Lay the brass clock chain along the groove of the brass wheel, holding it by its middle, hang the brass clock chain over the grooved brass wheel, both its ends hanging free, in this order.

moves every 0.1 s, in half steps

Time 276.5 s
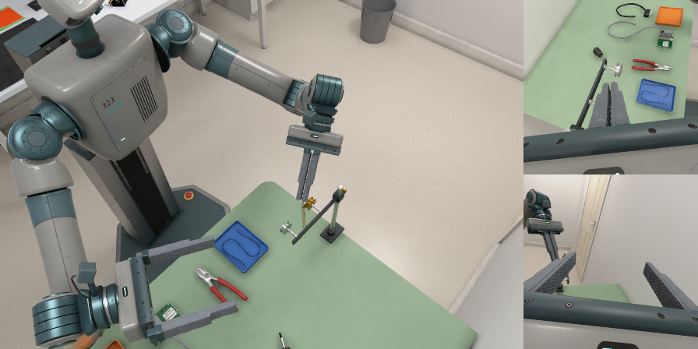C555 R475668315594511532534482408128e381736316 L514716379477571433406500533003e519728482

L519496500500508500500
L515498512500514500500
L508498523498520501500
L500498532498528501500
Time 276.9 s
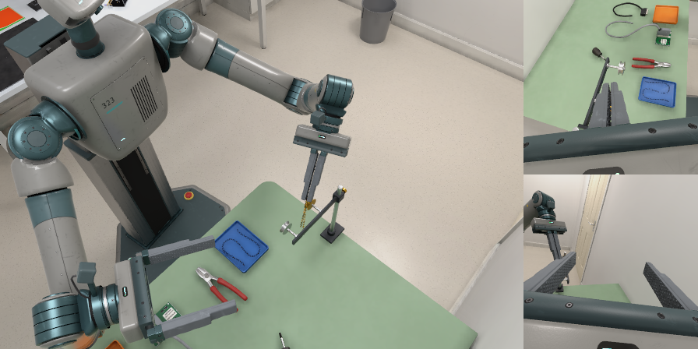C555 R475668315594511532534482408128e381736316 L517716379472571435408500539003e520726483

L499498539500534500500e513480514
L499498540500538500500e520468521
L510498535500536500500e520462516
L518496528500534500500e521456512
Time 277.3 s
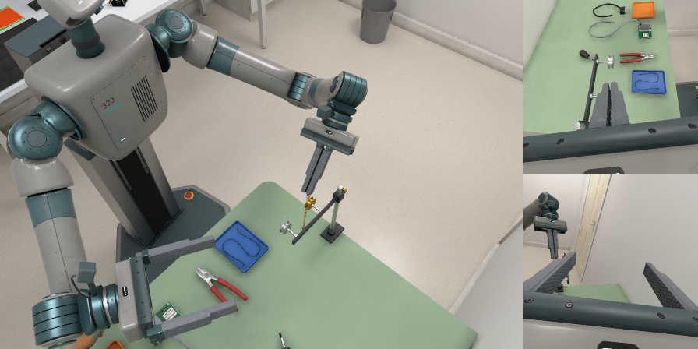C555 R475668315594511532534482408128e381736316 L517716385460571441417500556003e522722486

L525498517500528500500e520456502
L525498506500522500500e517460494
L517500494500516500500e511470483
L507502485500512500500
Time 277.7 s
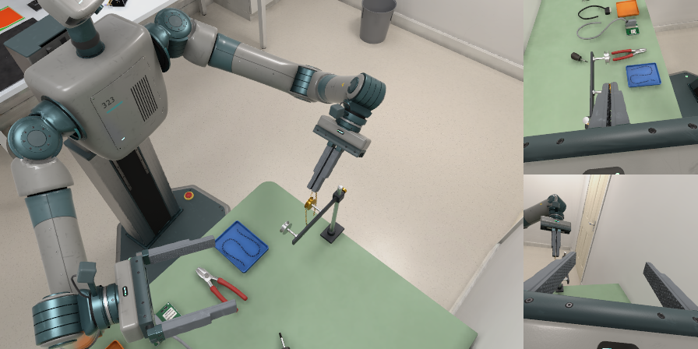C555 R475668315594511532534482408128e381736316 L521716386452571448426500567003e525716486

L492504477
L479508476
L476512479499500498500
L480514486
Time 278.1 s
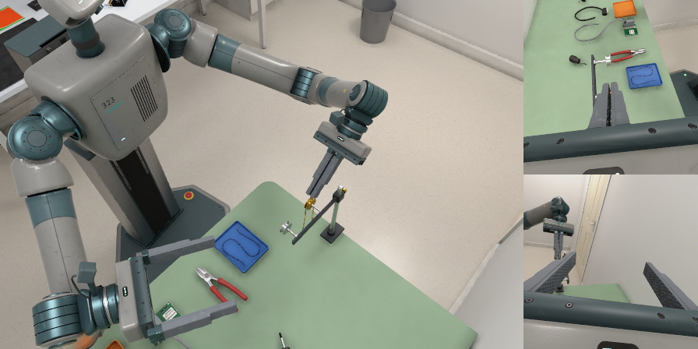C555 R475668315594511532534482408128e381736316 L519717382451571449428500569003e525716482

L489516491
L494514496
L497510499
hold
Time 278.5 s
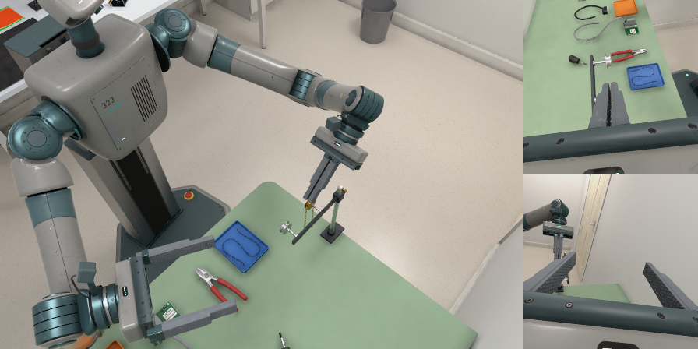C555 R475668315594511532534482408128e381736316 L518720381451571449428500569003e524717482

hold
hold
hold
hold
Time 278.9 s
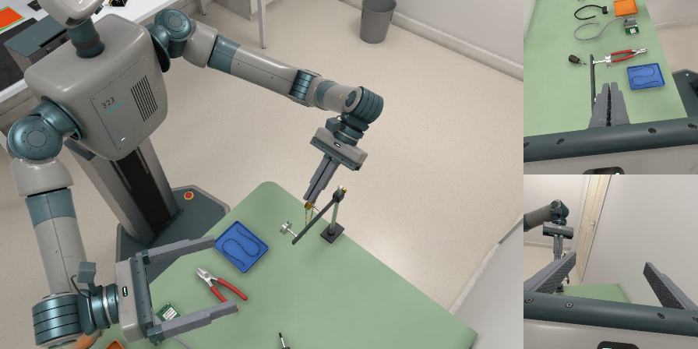C555 R475668315594511532534482408128e381736316 L518720381451571449428500569003e524718482

hold
hold
hold
hold
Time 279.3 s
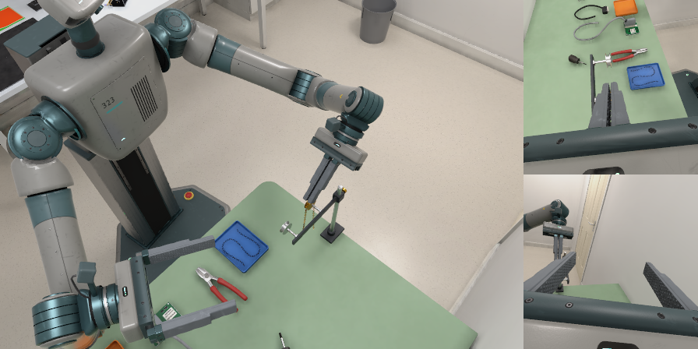C555 R475668315594511532534482408128e381736316 L518720381451571449428500569003e524718482

hold
hold
hold
L499498503500500500517
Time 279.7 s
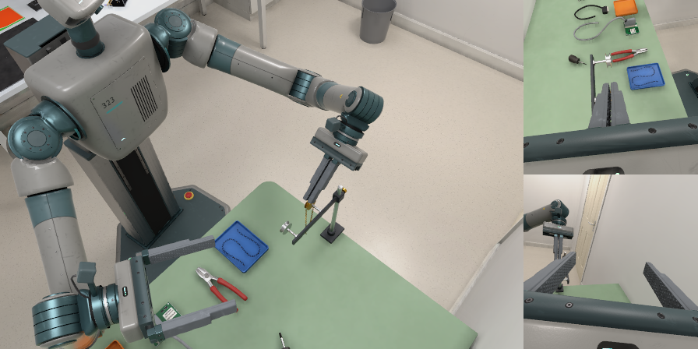C555 R475668315594511532534482408128e381736316 L518720381451571449428500569003e524718482

hold
hold
hold
L499494504
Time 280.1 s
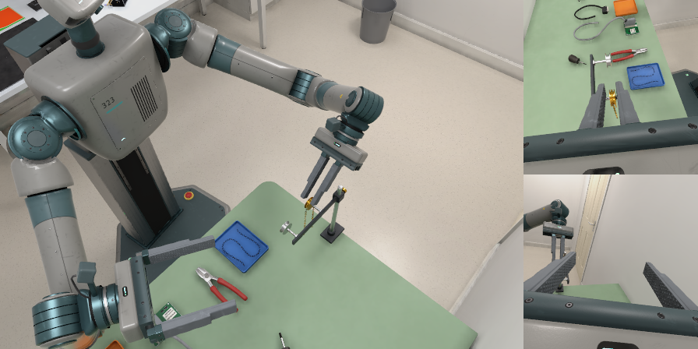C555 R475668315594511532534482408128e381736316 L518720381451571449428500569020e524718482

L501482508
L501468516
L501460527
L496456544500500500540
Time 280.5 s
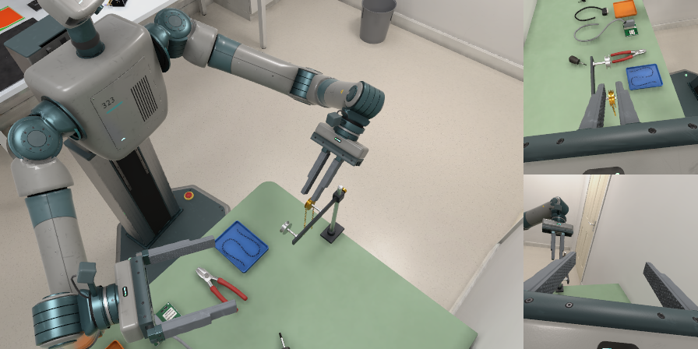C555 R475668315594511532534482408128e381736316 L518716383451571449428500569020e525716483

L489454567500496500540e518472566
L483452586500490500539e517476592
L484456594500478500500
L485460590499470503500
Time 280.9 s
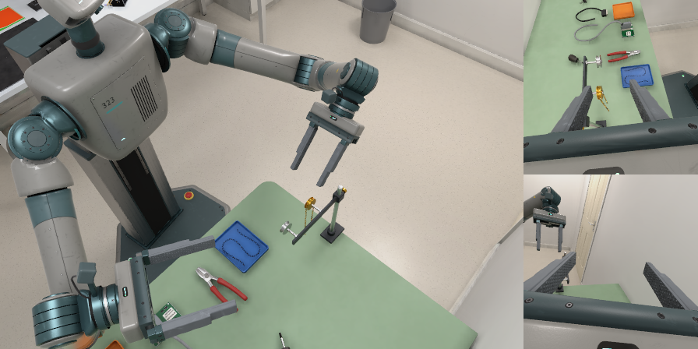C555 R475668315594511532534482408128e381736316 L517709394455571446424501565070e527712495

L488468574501472502500
L491478554501478502500
L494486532501486502500
hold
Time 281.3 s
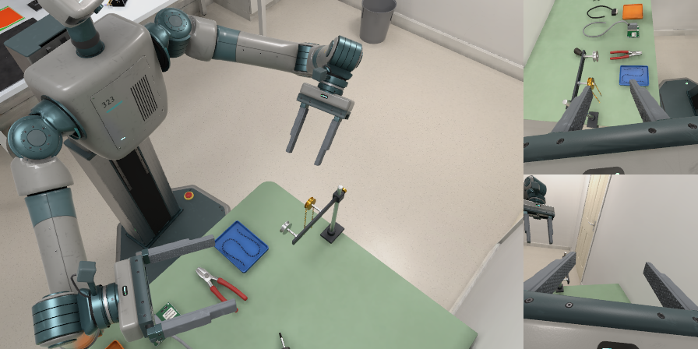C555 R475668316594511532534482408128e381736316 L516705404462571440416500554070e527712508

hold
hold
hold
hold
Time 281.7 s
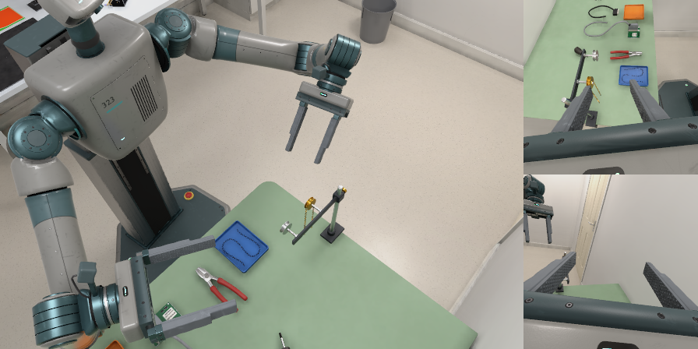C555 R475668315594512532534482408128e381736316 L515705405462571440415500553070e527712509

hold
hold
hold
hold
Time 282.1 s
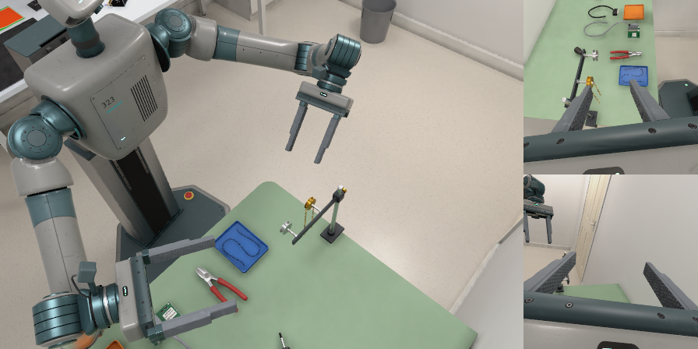C555 R475668315594512532534482408128e381736316 L515705405462571440415500553070e527712509

done
